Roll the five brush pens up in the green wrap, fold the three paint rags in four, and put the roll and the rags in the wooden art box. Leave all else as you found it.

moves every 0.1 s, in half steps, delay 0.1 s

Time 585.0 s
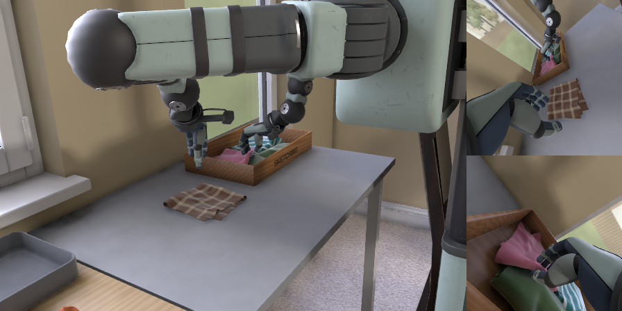C519 R507608562478596516420473554016t512525605i518554605m503554605r489554602e552500541 L478577470501600510497510401040t512487604i518434605m503435606r490434602e464511375

R508484496494500494500t500497500i500503500m500503500r500503500
R508480494494500492500t500499500i500500499m500500499r501500500
R508476494496500492500t500496500i500504500m500504500r500504500
R508474494496500492500t500499500i500501500m500501500r499500500
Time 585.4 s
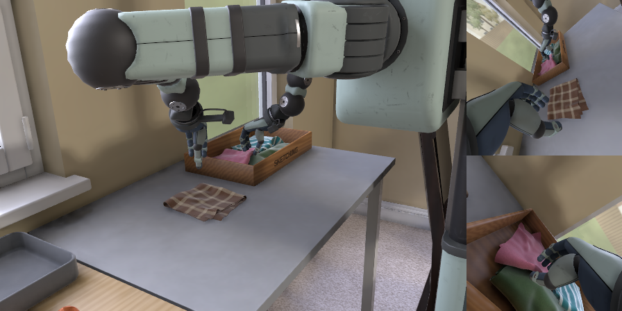C519 R508604561483598512419479555020t512523605i518556605m503556605r490556602e553495541 L478577470500600510497510401040t512487604i518434605m503435606r490434602e464511375

R508470492496498492500t500497500i500503501m500504501r499503500
R506464490496494492500t500499500i500501500m501500500r500501500
R502460486496488494500t500496500i500504500m500503500r500504500
R499456482496484494500t501500500i500500499m500499500r501500500
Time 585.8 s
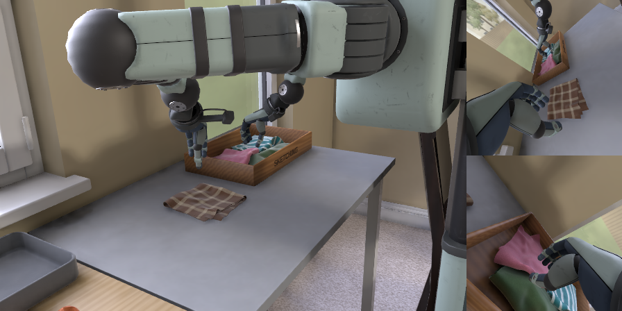C519 R509596558489599508415486552026t512520605i518559606m504559605r489559602e555485539 L478577470501600510497510401040t512487604i518434605m503435606r490434602e464511375

R500462484496484494500t500497500i500503500m500503500r500503500
R500470488498486496500t500494500i500505500m500506500r500505500
R500482494t500492500i500508500m500508500r500508500
Rm500506500
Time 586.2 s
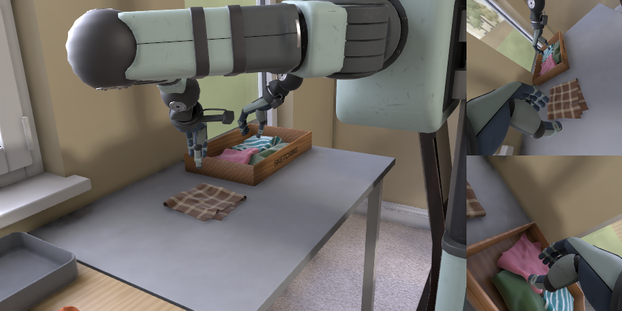C519 R509590556491599505411490544034t512516605i518563605m503563605r489563602e557479537 L478577470500600510497510401040t512487604i518434605m503435606r490434602e464511375

hold
hold
R500498494498494500500i500499500r500499500 L500498494
R496498486498486500500t500499500i500501500m500501500r500501500 L498496490
